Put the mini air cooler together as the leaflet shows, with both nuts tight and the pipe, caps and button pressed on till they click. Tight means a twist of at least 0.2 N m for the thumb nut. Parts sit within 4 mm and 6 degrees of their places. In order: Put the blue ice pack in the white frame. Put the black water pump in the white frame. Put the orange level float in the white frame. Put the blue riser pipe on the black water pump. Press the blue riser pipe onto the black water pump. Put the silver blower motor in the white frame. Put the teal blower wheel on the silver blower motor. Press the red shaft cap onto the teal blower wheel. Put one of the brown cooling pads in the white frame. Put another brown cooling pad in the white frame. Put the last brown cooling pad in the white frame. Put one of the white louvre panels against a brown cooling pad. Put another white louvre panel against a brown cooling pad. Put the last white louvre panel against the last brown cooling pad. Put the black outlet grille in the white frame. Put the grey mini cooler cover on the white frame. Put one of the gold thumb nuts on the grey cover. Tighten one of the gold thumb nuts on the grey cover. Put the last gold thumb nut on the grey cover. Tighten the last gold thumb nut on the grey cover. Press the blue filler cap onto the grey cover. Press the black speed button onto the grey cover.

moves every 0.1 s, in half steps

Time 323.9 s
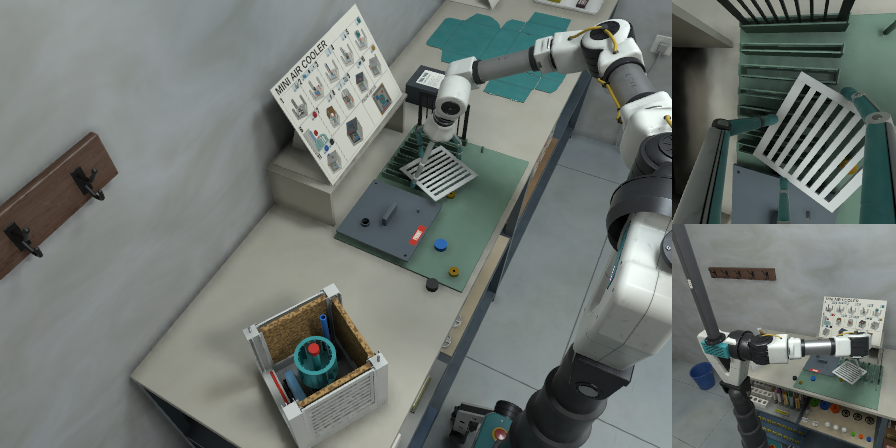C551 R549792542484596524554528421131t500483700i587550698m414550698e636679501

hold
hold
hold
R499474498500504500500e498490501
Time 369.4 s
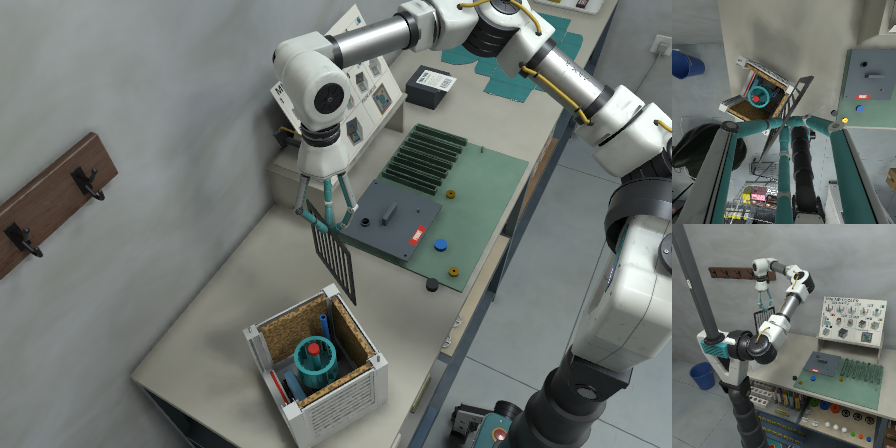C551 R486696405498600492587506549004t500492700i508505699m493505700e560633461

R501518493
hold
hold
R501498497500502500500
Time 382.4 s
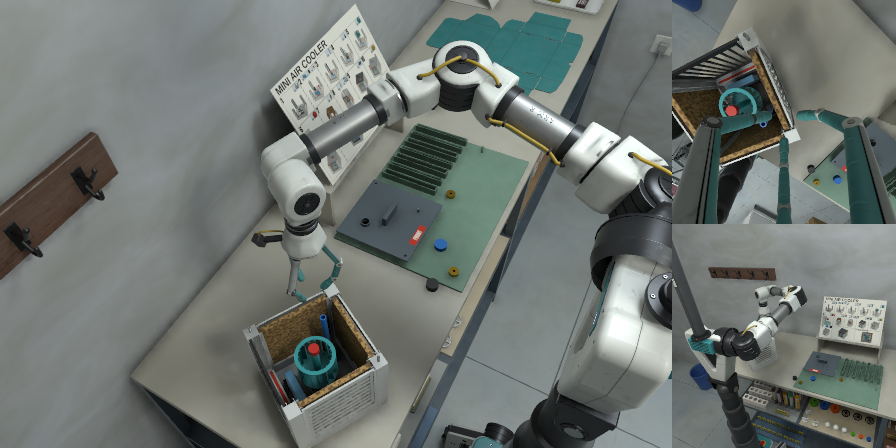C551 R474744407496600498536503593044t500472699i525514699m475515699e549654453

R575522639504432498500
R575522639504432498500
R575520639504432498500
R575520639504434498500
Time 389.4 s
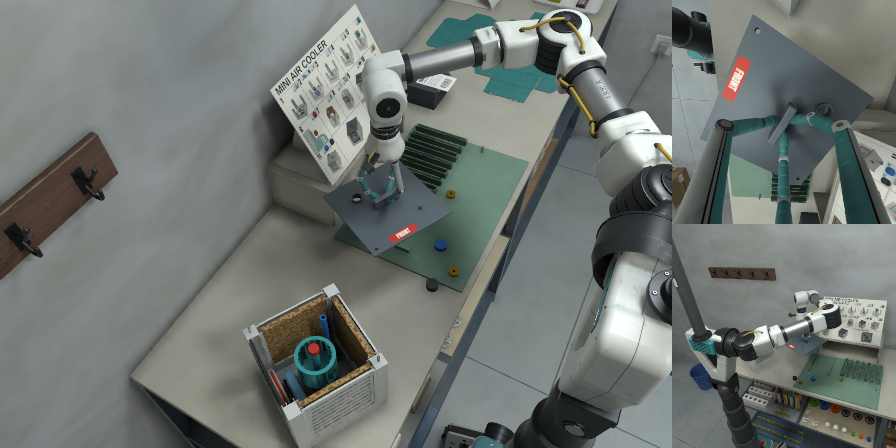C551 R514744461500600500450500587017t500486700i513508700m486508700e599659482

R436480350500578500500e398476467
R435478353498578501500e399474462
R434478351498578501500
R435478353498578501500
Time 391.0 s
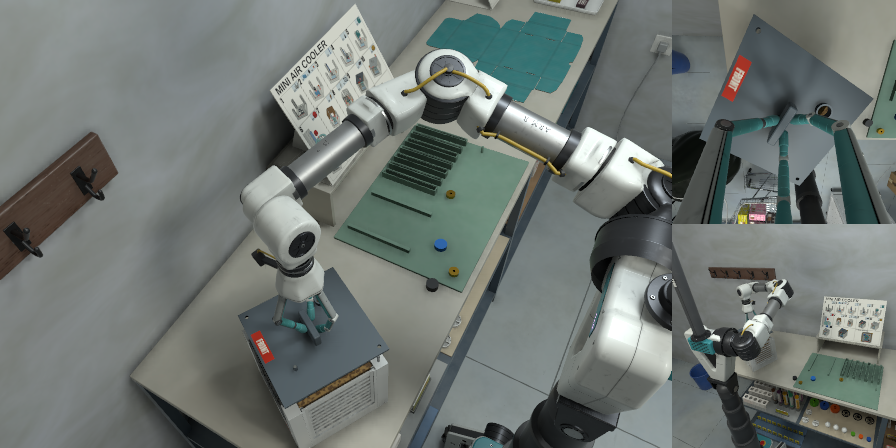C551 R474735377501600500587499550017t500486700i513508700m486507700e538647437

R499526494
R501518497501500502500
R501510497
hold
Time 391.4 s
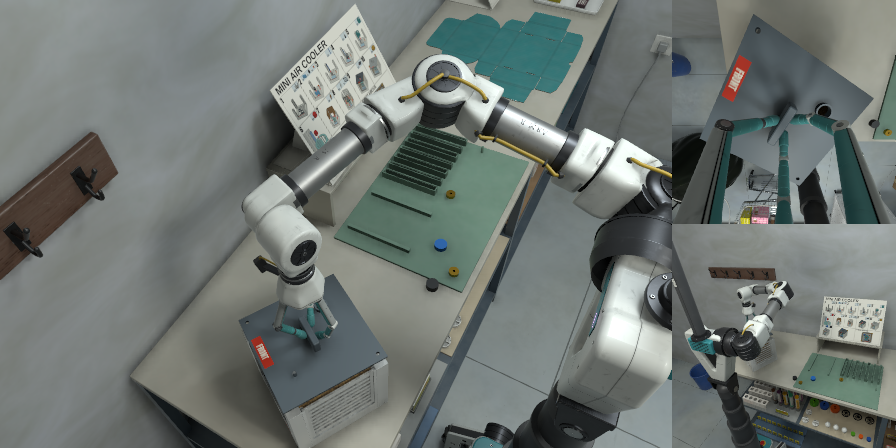C551 R474740376500600500587500549017t500486700i513508700m486507700e537649437

hold
hold
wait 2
R504508498500498500500e500500500
R504516500500496500500
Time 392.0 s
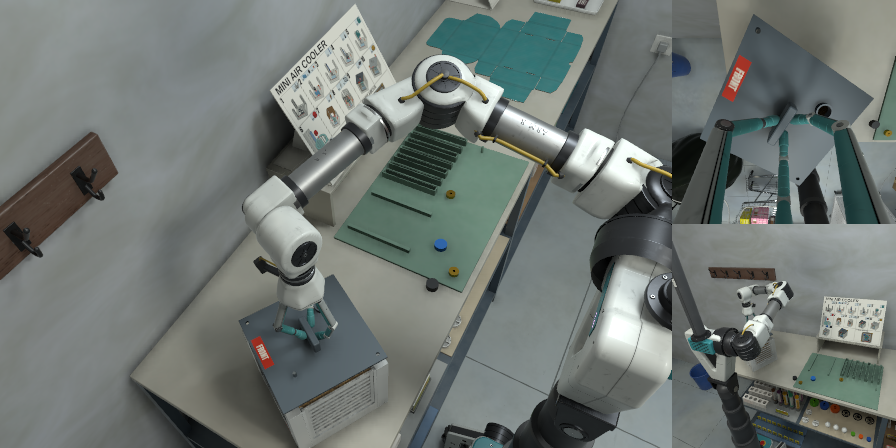C551 R474740376500600500587500549017t500486700i513508700m486507700e537649437

R503518501
R502512499
R501510497
R501510497
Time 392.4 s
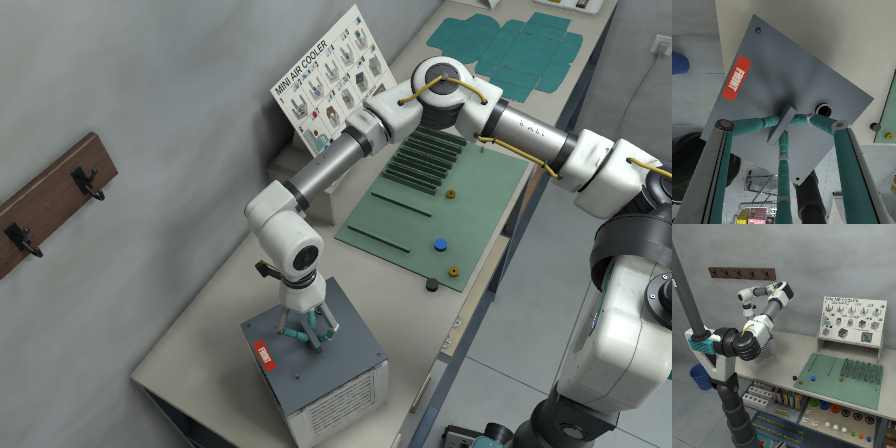C551 R474743377500600500586500551017t500486700i513508700m486507700e537650437

R501510497
R501508497
hold
hold
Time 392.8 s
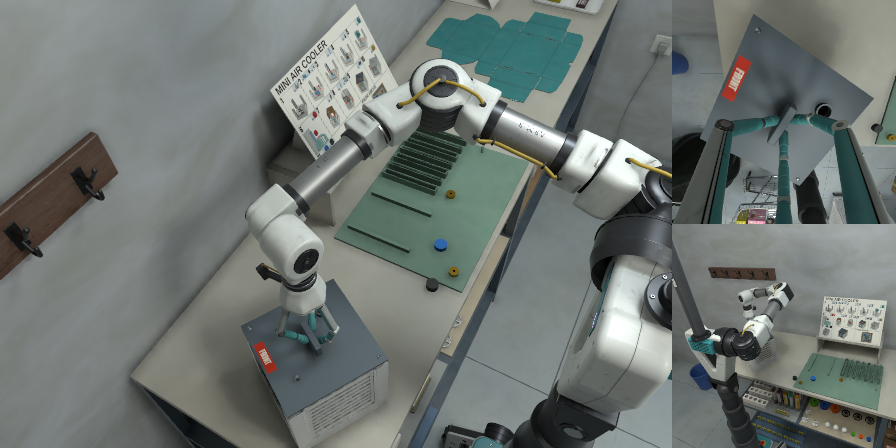C551 R474745377500600500586500551017t500486700i513508700m486507700e537651437

hold
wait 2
R503508496
R503518496
R503518496
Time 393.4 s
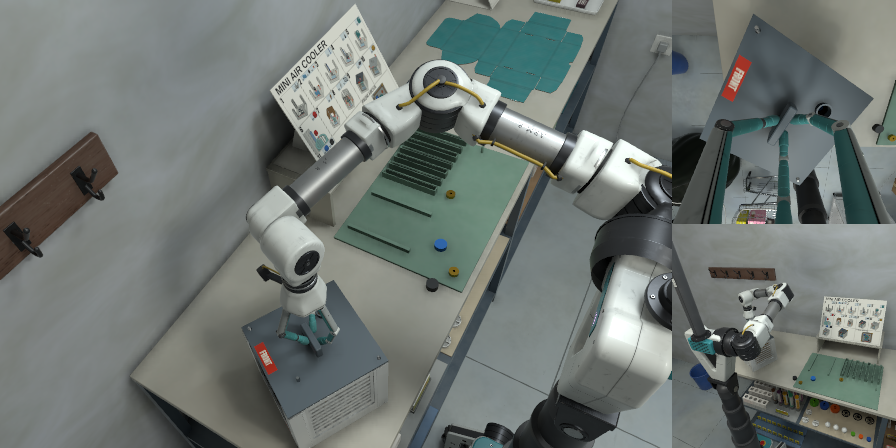C551 R474747377500600500586500551017t500486700i513508700m486507700e537652437

hold
hold
Rt500502500i500500499m501500500
Rt500501500i500500499m501500500
Rt500500499i501500500m499500500
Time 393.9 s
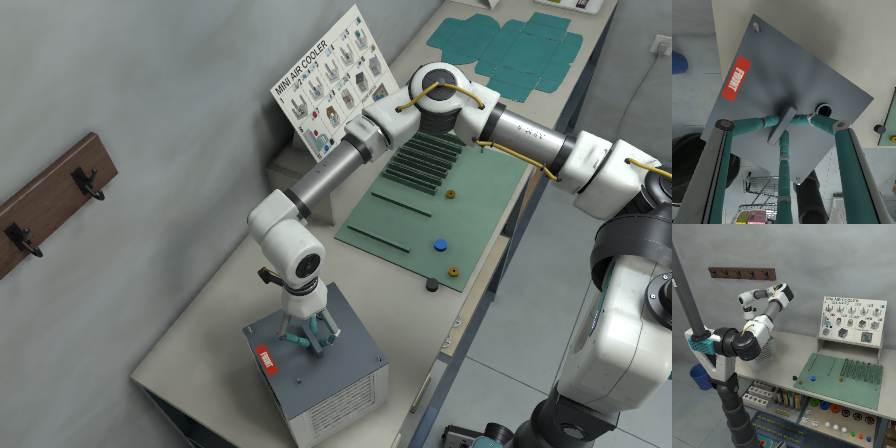C551 R474748377500600500586500551020t500484700i514510700m486509700e536653437

Rt500499500
Rt500499500i502500501m498500500
Rt500498500i502500500m497500500
Rt500494500i505502500m494502500
Rt500495499m496502499
R501496497t500498499i502501499
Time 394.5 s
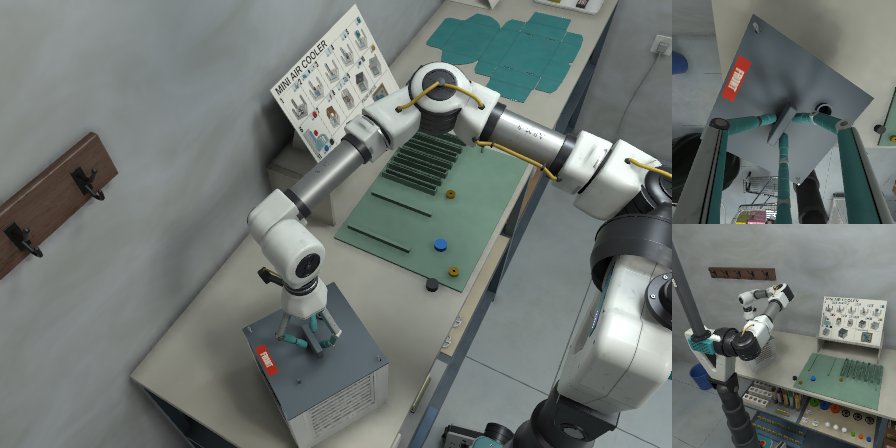C551 R474748377500600500586500551030t500479700i518511700m481511700e536653437

R502484499t500498500i502501500m498502500
R503462501501498502500t500492500i507503500m493504500
R513446511501492502500t500489500i509505500m491505500
R530444525500482500500m494503500
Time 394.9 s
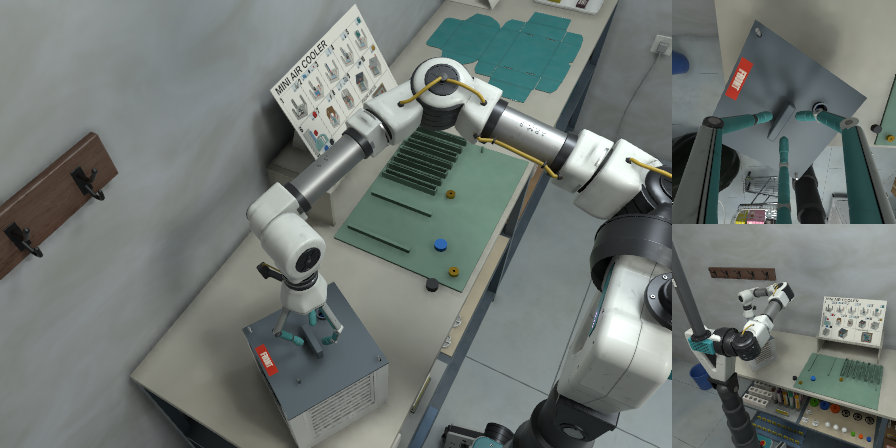C551 R475744378499600500585501552046t500471700i525514700m474515699e538650438

R547460545500472500500
R561486560499462498500
R576512575500454500500
R588532589502444499500
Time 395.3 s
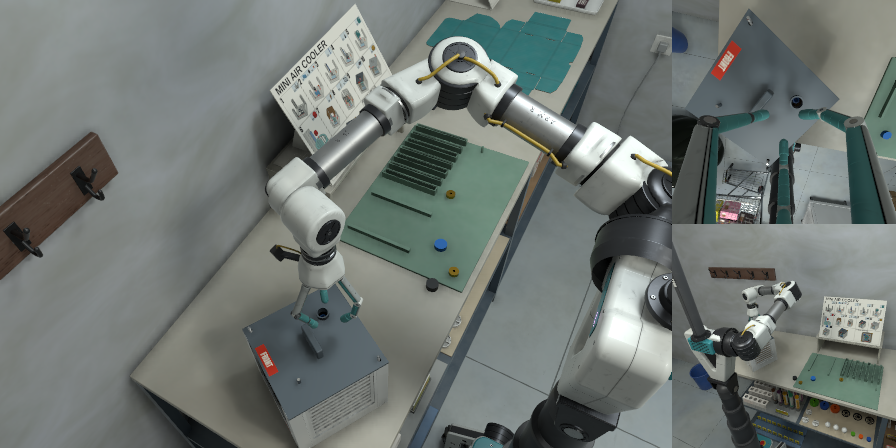C551 R484740387499600500573501568052t500467700i528516700m472516699e547648449

R601540600502438499500e593520597
R607544608501432497500e603526596
R611544610501432497500e616526594
R611546610501430497500e624532589
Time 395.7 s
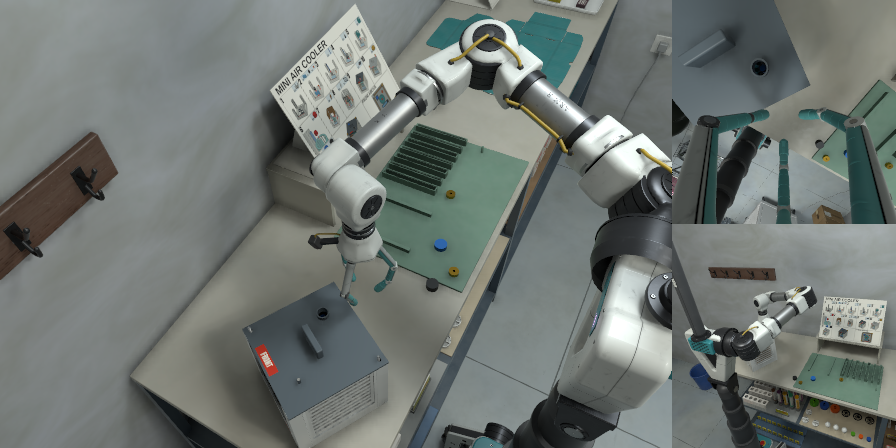C551 R499746403499600500547501588052t500467700i528516700m472516699e564652466

R611544610502430499500e634536581
R611544610502430499500e639534570
R614544606502432499500
R620542601501432497500
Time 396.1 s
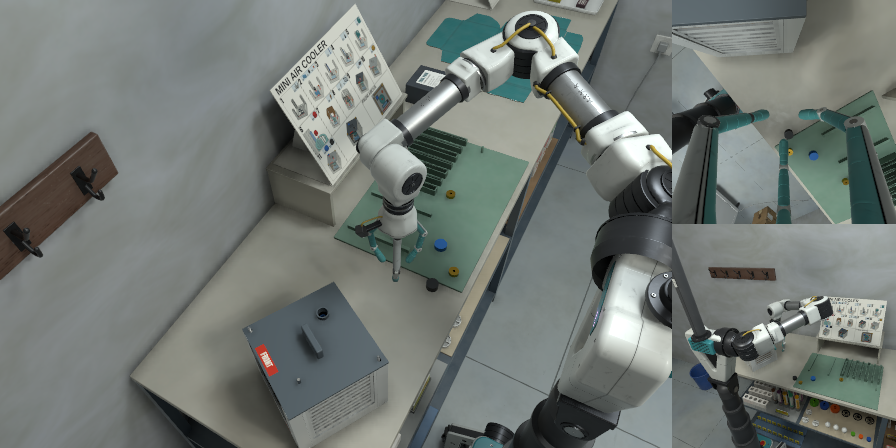C551 R521755425499600500502500600052t500467700i528516700m472516699e588658479

R625540591501436497500
R629538580501440497500
R623542565502446499500e656534514
R612552555502452499500
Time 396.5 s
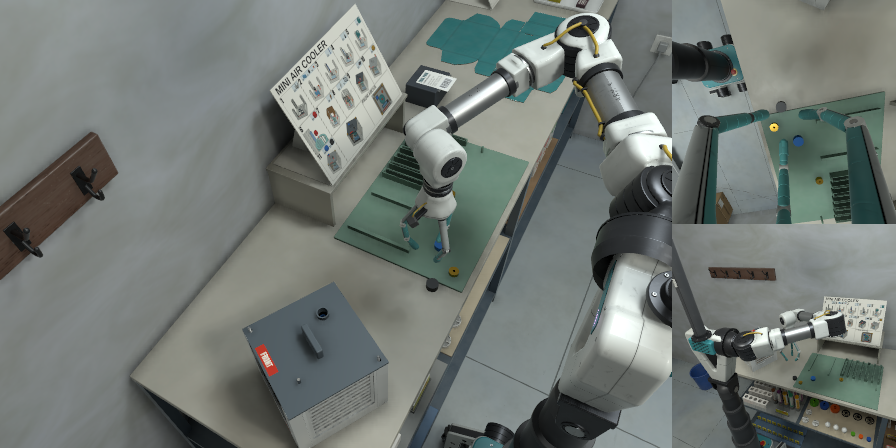C551 R543763440499600499466500594052t500467700i528516700m472516699e616665484

R594568542502460499500
R572590531501470497500
R547604520501480497500
R525614509e502544499
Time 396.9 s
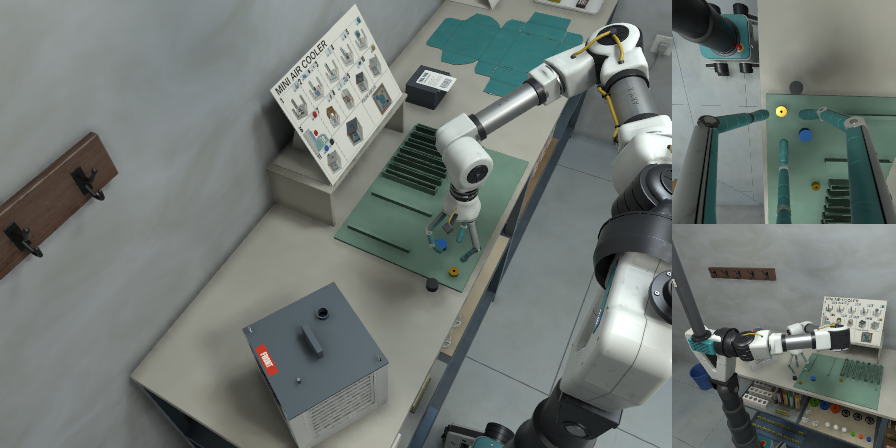C551 R557777447500600499448500585052t500467700i528516700m472516699e630671484

R510604501
R503582496501498502500
R501552497
R502526495
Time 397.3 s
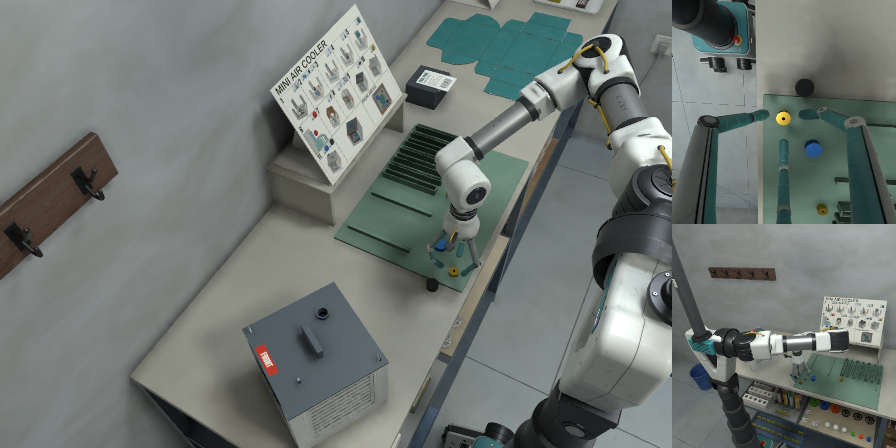C551 R558793447500600500446500584052t500467700i528516700m472516699e626676484

R501510497
hold
hold
hold
R501506497t500503500i498498500m503499500
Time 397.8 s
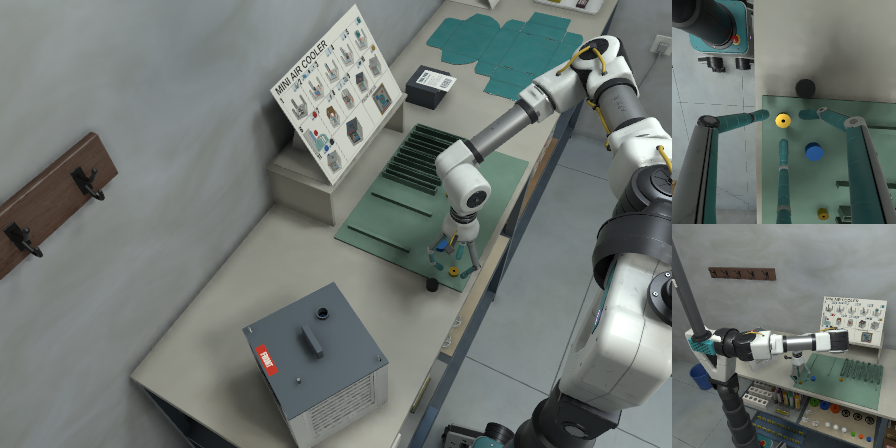C551 R558794447500600500446500584052t500467700i528516700m472516699e625677484

R504516498t500506500i496497500m504498500
R504526498i496497500m504498500
R503528496t500506500i495498500m504498500
R501524497t500505500i496498500m504498500
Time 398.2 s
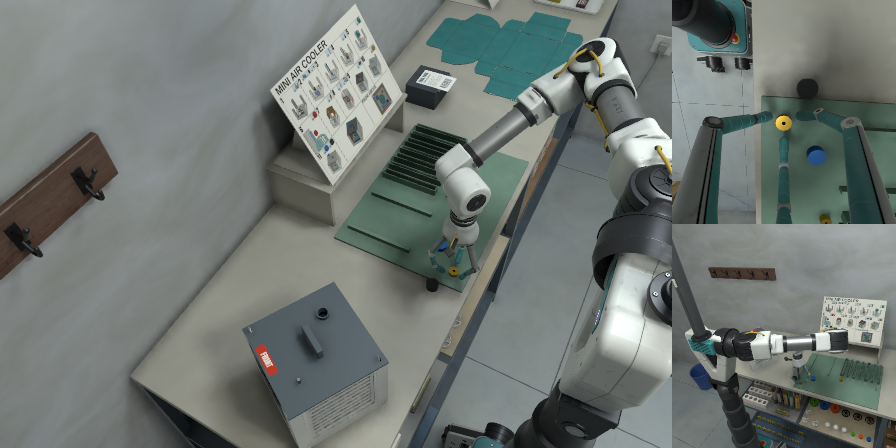C551 R558797448500600500446500584042t500473700i524513700m476514699e624678484

R499516498t500506500i496498500m504498500
R499508498t500505500i496497500m504498500
R501504497t500505500i496497500m504498500
Rt500505500i496497500m504498500
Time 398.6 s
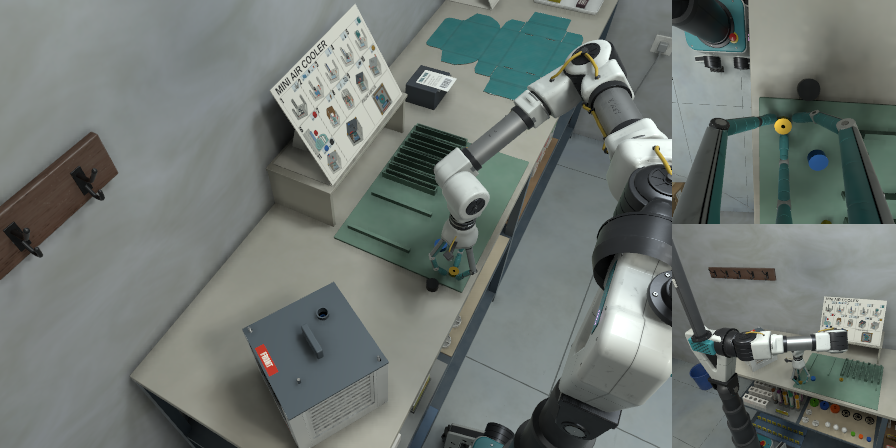C551 R558801448500600500446500584027t500481700i518510699m482511699e623679484

Rt500501500i496498500m504498500
Ri496498500m500499500
Rt500503499i498499499m501499499
Rt500509497i493496497m508495497
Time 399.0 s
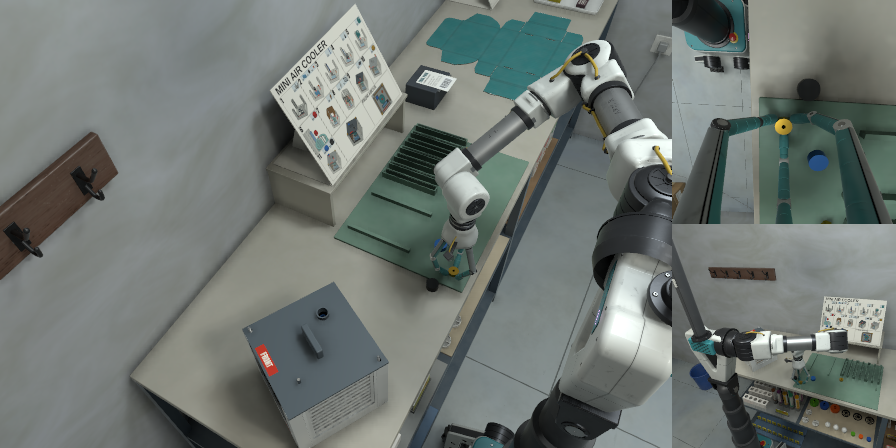C551 R558801448500600500446500584024t500482700i515508700m483510700e623679484

R503494496t500512496i488493495m513492495
R503474496m513492496
R500448496
R497420495
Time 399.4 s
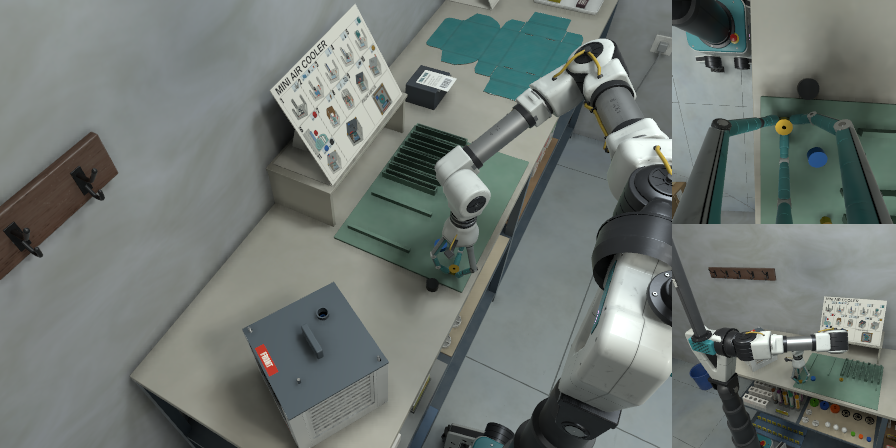C551 R558799448500600500446500584021t500484699i514509699m484510699e625678484

R492404493500496500500
R477404488501488497500e507470501
R456414479501480497500
R430432468502470499500
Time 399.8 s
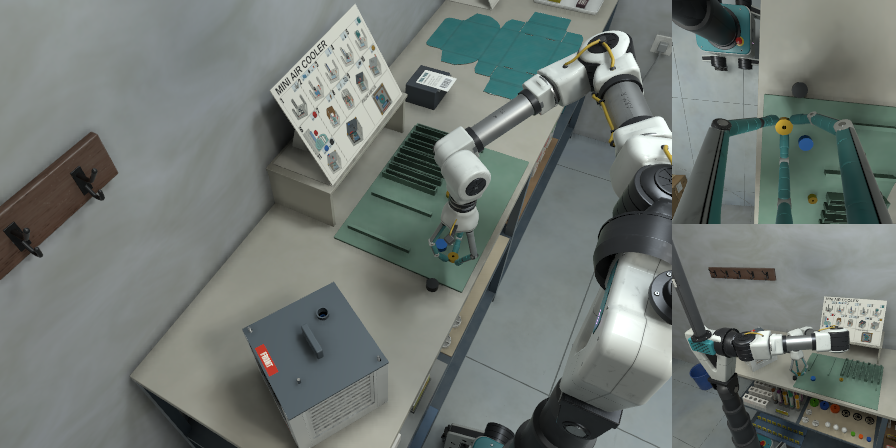C551 R555782446500600500441500581021t500484699i514509699m484510699e626674484

R410444456500460500500
R393448438500446500500e376470495
R386442421500434500500
R392436400500426500500
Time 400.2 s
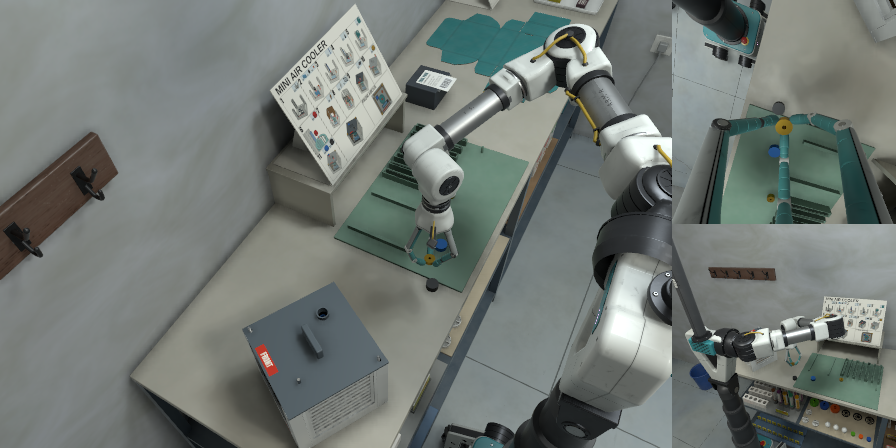C551 R538773437500600500420500561021t500484699i514509699m484510699e606669483

R408432379500422500500
R427432364498422501500e374466462
R443432356498420501500e378464453
R448432353498420501500e380462443
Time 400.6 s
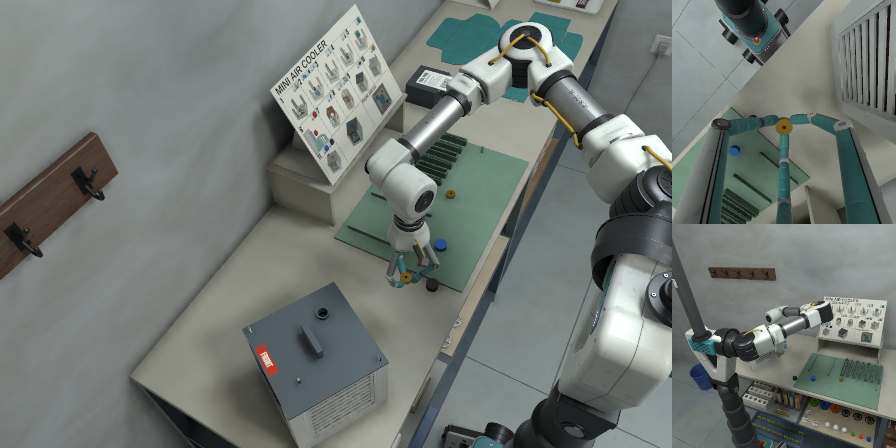C551 R523761416500600500402500518021t500484699i514509699m484510699e581662477

R452432351500420500500
R452432351500420500500
R451432353500420500500
R454434359498424501500t500509498i490492496
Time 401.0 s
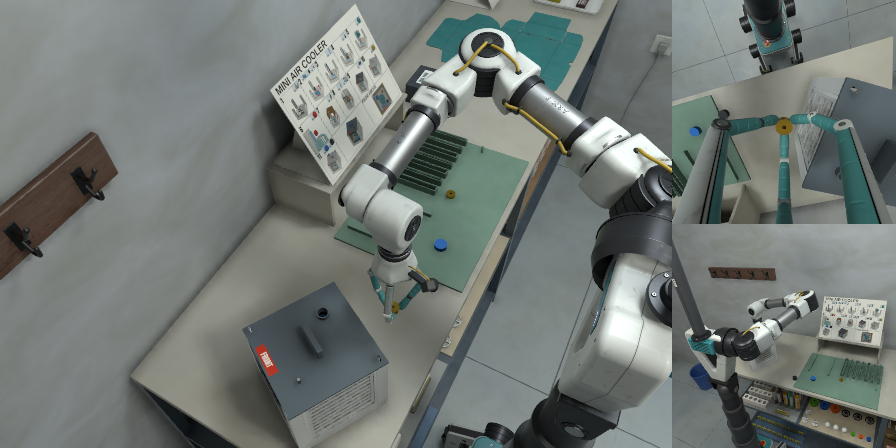C551 R514750391501600500405501470021t500484699i514509699m484510699e559657463

R456438367498428501500e413474413
R466448389498440501500
R473462414500454500500
R482486443500470500500
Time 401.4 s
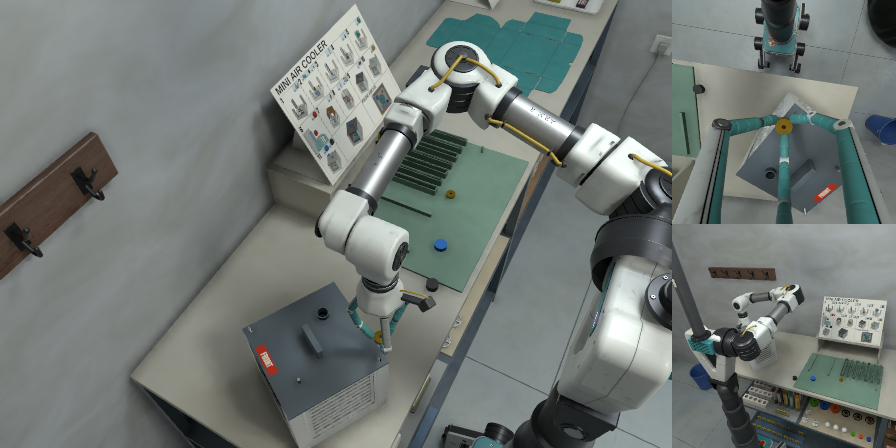C551 R507741371501600500422501437021t500484700i515508699m485510699e546652449

R491506466498482501500
R497522481
R501526493
R503522496
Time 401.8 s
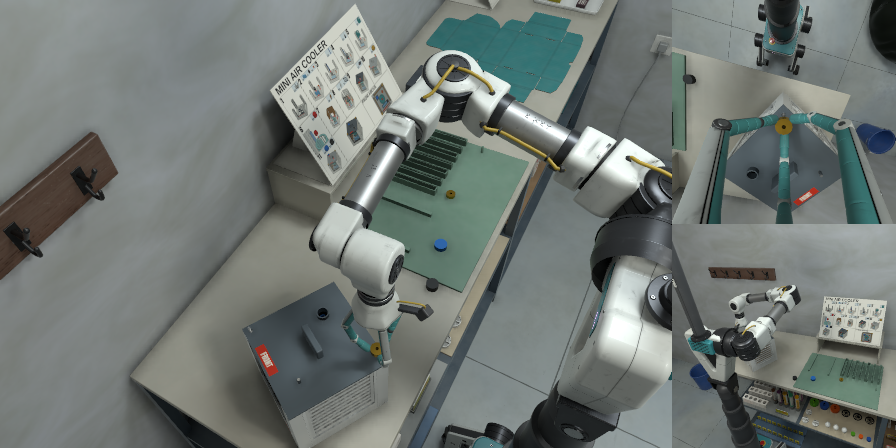C551 R506743367500600500428500431021t500484700i515508699m485510699e543654446

R501512497
hold
hold
Rt500510497i489493496m511491496
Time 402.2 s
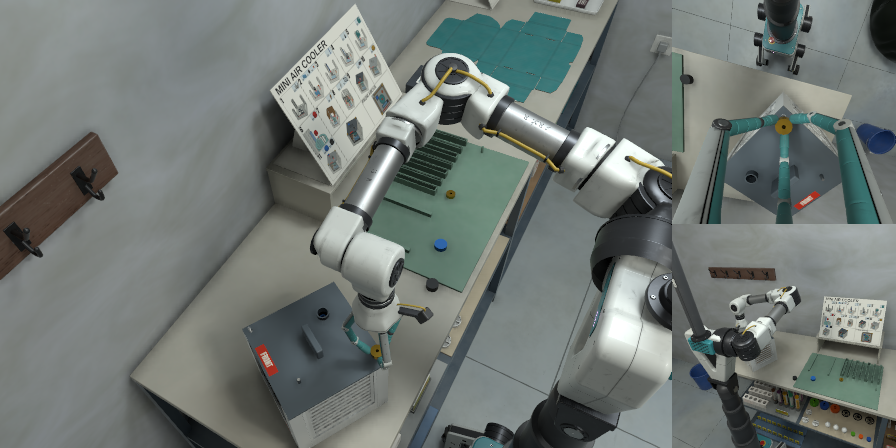C551 R506745367500600499428500431021t500484700i515508699m485510699e542656446

hold
hold
hold
R501500497
hold
